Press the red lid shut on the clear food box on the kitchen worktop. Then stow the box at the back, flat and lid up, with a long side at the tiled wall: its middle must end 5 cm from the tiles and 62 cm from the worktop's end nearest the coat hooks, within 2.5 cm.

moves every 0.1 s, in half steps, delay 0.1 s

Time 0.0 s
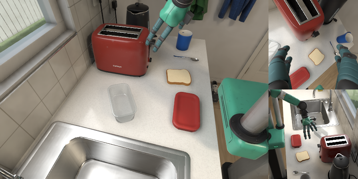C547 R525567383489588546570474567126t518426647i518574647m482574647r482426647e594474332

hold
R503506493499492496500
R507516481497478488500
R511530466493460478500
R518542450489442472500
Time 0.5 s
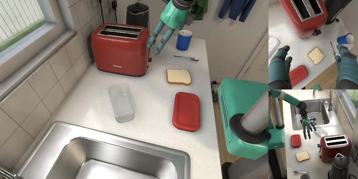C547 R526569381489589544562472573126t518426647i518574647m482574647r482426647e594474331

R521548441488430467500
R524546439486426468500
R525546440487424470500
R528544441487424473500
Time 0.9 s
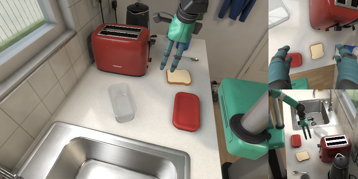C547 R529577371491594533522469593126t518426647i518574647m482574647r482426647e594474331

R528542441486424475500
R530538440486424478500
R531536441486422478500
R534536442485420481500
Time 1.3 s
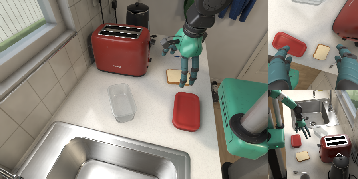C547 R535585359494598521468478592126t518426647i518574647m482574647r482426647e593474330

R535534444485420484500
R534532446484422487500
R534528449486426490500
R533526455487432492500
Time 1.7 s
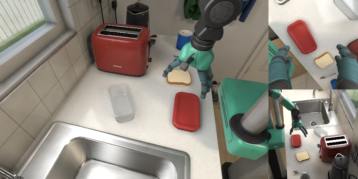C547 R542592347497600508423493564126t518426647i518574647m482574647r482426647e593474329

R527520465489446495500
R518512476492462496500
R510506486496476498500
hold
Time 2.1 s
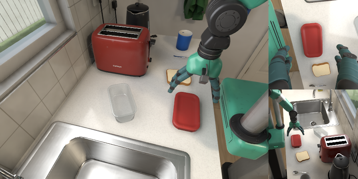C547 R547596339500600501405500530126t518426647i518574647m482574647r482426647e593474328

R502502499
hold
hold
hold
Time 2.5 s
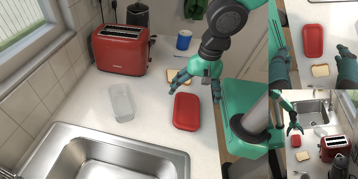C547 R548597338500600500403500526126t518426647i518574647m482574647r482426647e593474328

R501524497t500507500i500495500m500495500r500505500
R499552496498498501500t500510500
R499580496t500504500
R501590497t500502500i500496500m500496500r500504500
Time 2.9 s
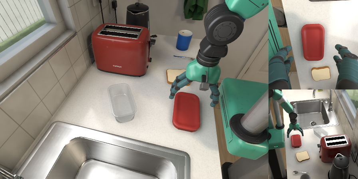C547 R548601338500600500403500525121t518432647i518570647m482570647r482430647e588476329

R502584499t500501500i500496500m500496500r500504500
R500566500i500496500m500496500r500504500
R500546500t500502500i500496500m500496500r500504500
R502528499t500502500i500496500m500496500r500504500
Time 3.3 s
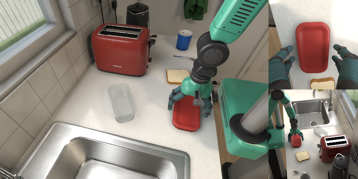C547 R548619338500600500403500525113t518435647i518564647m482564647r482436647e572483333

R500512500t500503500i500496500m500496500r500504500
R500504500t500503500i500496500m500496500r500504500
Rt500503500i500496500m500496500r500504500
Rt500503500i500496500m500496500r500504500
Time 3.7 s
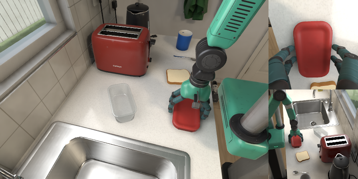C547 R548621338500600500403500525106t518438647i518560647m482560647r482440647e568486334

Rt500499500i500496500m500496500r500504500
Rt500497500i500496500m500496500r500504500
Ri500496500m500496500r500504500
Ri500496500m500496500r500499500
Rt500504500i500498500m500497500r500503500
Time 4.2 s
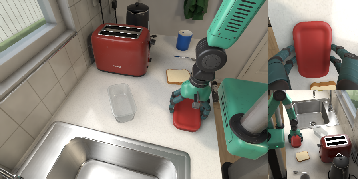C547 R548621338500600500403500525101t518438647i518555647m482555647r482444647e568486334

Rt500510501i500491501m500490501r500511501
R500498500t500515501i500483501m500483501r500520501
R500488500t500515500i500478500m500478500r500524500
R498474501r500524500
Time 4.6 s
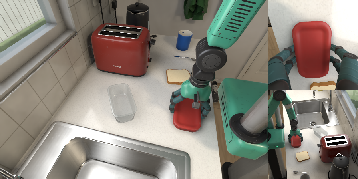C547 R548621338500600500403500525093t518443648i518553647m482553647r482444647e568486334

R494454502
R487436502500498500500
R471422503499492506500
R451416506498484511500
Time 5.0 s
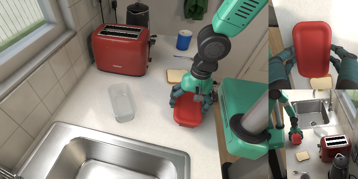C547 R546611338499600500403500524092t518444647i518553647m482553647r482445647e576481332

R429424508497478517500
R414442511497474517500
R399460514497474517500
R396476516498474518500
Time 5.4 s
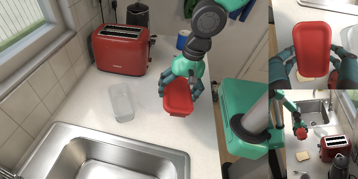C547 R534598339490600497401491511092t518444647i518553647m482553647r482445647e585477330

R396488516498474518500
R393496515498474518500
R392504514497476517500
R395508514498476518500
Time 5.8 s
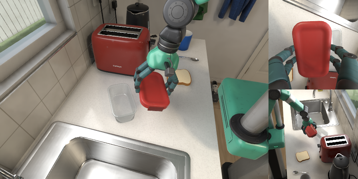C547 R510595343479597492403478492092t518444647i518553647m482553647r482445647e577481333

R406510514497478517500
R419510512498480516500
R441510508498486511500
R460506505498490508500
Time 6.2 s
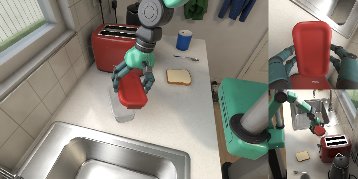C547 R493597345471595487407469479092t518444647i518553647m482553647r482445647e566487338

R479504502
hold
hold
hold
R502512496501502502500t500516501i500475499m500474499r500528499
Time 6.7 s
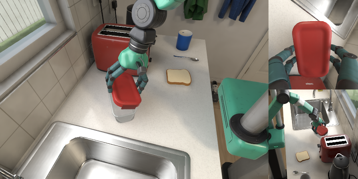C547 R487598346469594485409466476092t518444647i518553647m482553647r482445647e562490339

R502526492t500522500i500465496m500465496r500537497
R502532492t500523500i500464496m500464496r500538497
R499526498r500538496
R498520501t500523499m500464496
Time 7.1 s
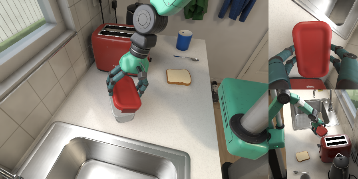C547 R488602345468594486409465476091t518445647i518552647m482552647r482445647e561491339

R497514499498500501500
R493508497
R492504498500500500500
R489502498501500497500
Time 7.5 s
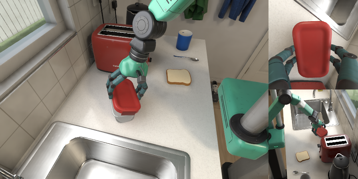C547 R487605344468593485409465476091t518445647i518552647m482553647r482445647e559493339

R488502496503500493500
R488504496503500486500
R489506495506500480500
R489508498506500477500
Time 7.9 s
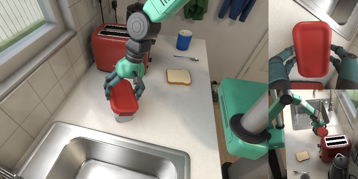C547 R485605344472595486408469476091t518445647i518552647m482553647r482445647e556495338

R489508498508500476500
R492510498506500477500
R491510497507500478500
R492510498506500480500
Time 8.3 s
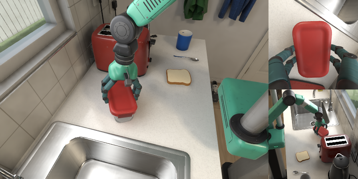C547 R483607343488599490404486475091t518445647i518552647m482553647r482445647e550500337

R493512497507500481500
R496512498504500488500
R499510498
hold
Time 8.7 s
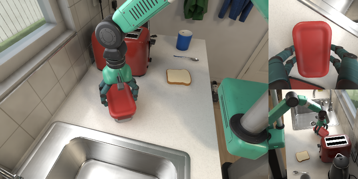C547 R482609343500600494403499475091t518445647i518552647m482553647r482445647e545506336

hold
R498510501
R498518501
R500522500
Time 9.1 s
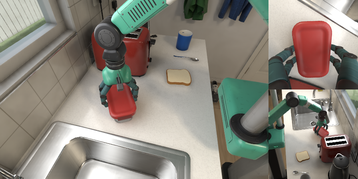C547 R482610343501600494403499475091t518445647i518552647m482552647r482445647e544506336

R500526500
R500530500
R500530500
hold
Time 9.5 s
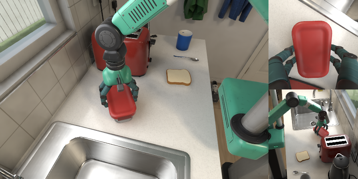C547 R482610343500600495403499475091t518445647i518552647m482552647r482445646e544506336

R500526500
R500514500
R500498500
R500482500
R500466500
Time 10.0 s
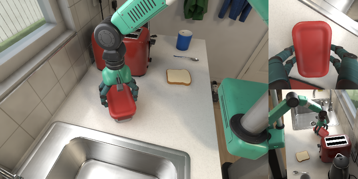C547 R482610343501600494403500475091t518445647i518552647m482552647r482445646e544506336

R500460500
R503468501
R500482500
hold
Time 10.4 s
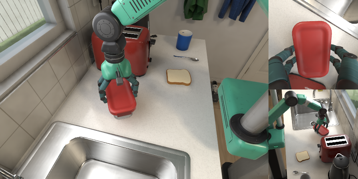C547 R482603343500600494403499475091t518445647i518552647m482552647r482445646e547504335

hold
hold
R487500509500508500500
R474498519500516500500
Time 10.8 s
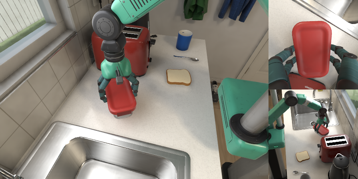C547 R482603343501600494403499475091t518445647i518552647m482552647r482445646e547503335

R456498531500528500500
R446496538498534501500
R441498541498540501500
R439502545500540500500
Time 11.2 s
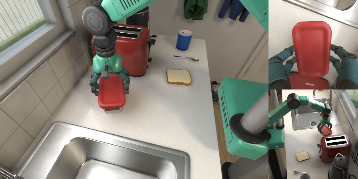C547 R474602349499600494400499494091t518445647i518552647m482552647r482445646e543509338

R440510544500540500500
R441518541500538500500
R454526532498530501500
R468532524500518500500
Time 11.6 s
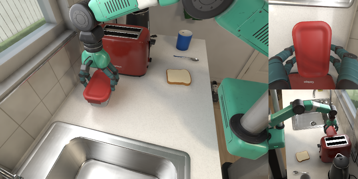C547 R462605358498600494402499521091t518445647i518552647m482552647r482445646e535522343

R482530512500508500500
R492524505t500518500i500473498m500473498r500529499
R497514502t500506501i500491501m500491501r500510501
R500504500t500499500i500501500m500501500r500499500
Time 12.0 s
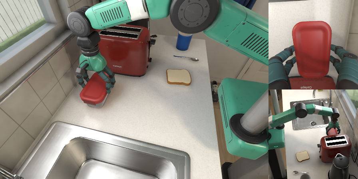C547 R458610360498600494404500527091t518445647i518552647m482552647r482445646e531531346

Rt500497500i500503500m500503500r500497500
Rt500495500i500504500m500505500r500495500
Rt500491500i500511500m500510500r500490500
Rt500493500i500509500r500493500
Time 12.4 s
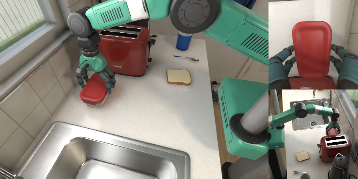C547 R459610360498600494404500527100t518440647i518556647m482557647r482441646e531531346

Rt500497500m500506500r500497500
hold
hold
R500498500502500503500t500501500
R503488498510500512500m500499500
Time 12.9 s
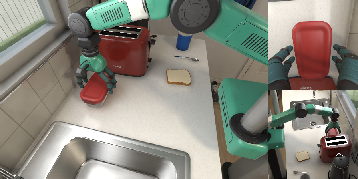C547 R459610360498600494404500527112t518435647i518564647m482565647r482436647e531531346

R508478497519500526500t500507500i500495500m500495500r500506500
R513472494519500536500t500512500i500489500m500489500r500512500
R516476495514500539500m500489500r500512500
R515484497510500537500t500507500i500489500m500489500r500511500
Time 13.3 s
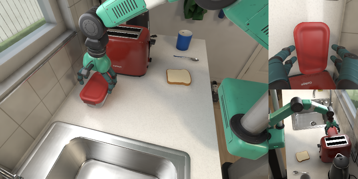C547 R459607360483598503405483526102t518442647i518560647m482560647r482441647e538517342

R515488497507500536500t500504500i500496500m500496500r500505500
R515490497508500533500t500504500i500496500m500496500r500504500
R512494500507500529500t500497500i500494500m500494500r500507500
R503498501504500521500t500508500i500478498m500478498r500522498
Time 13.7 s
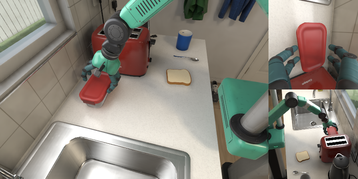C547 R462604360457590510413456524084t518450647i518550647m482550647r482451646e547504339

R489502502503500515500t500502500i500499500m500499500r500501500
R468500509501500509500t500506500i500495500m500495500r500506500
R448502512502500506500t500499500i500510500m500510500r500488501
R434502517r500491500
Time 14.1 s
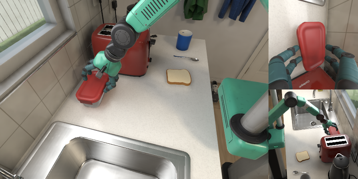C547 R458604361449585511418448523072t518454647i518542647m482542647r482459646e548502339

R434502517502500503500r500493500
R447500513501500504500t500499500
R463500510
R477500505r500501500
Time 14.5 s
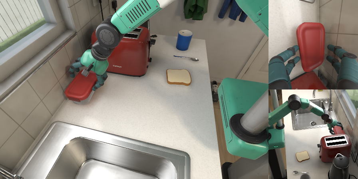C547 R447604364447584512419446522079t518452647i518547646m482547646r482451647e542510341

R486500504
hold
hold
hold
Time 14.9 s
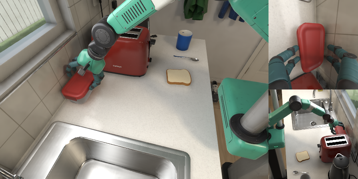C547 R444604364447584512419445522079t518452647i518548646m482548646r482452647e541512341

R516494495
R532484491t500494500i500506500m500506500r500494500
R555462485t500482500i500518500m500518500r500482500
R567444482t500477500i500526500m500525500r500475500
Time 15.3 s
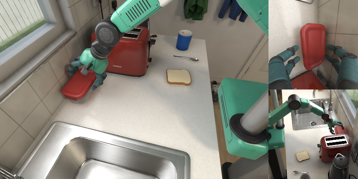C547 R448602363447584512419445522085t518449647i518550647m482550647r482449647e543510341

R570428483t500483500
R567424482t500491500
R564420484t500495499i500502500m500503500
R558422486t500497499
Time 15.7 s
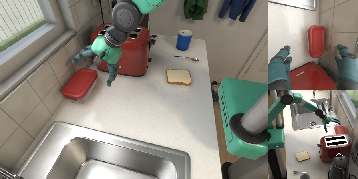C547 R462588360446583512420445522126t518428647i518574646m482574646r482426647e555496338

R547432488t500499499
R533450492
R518474495
hold
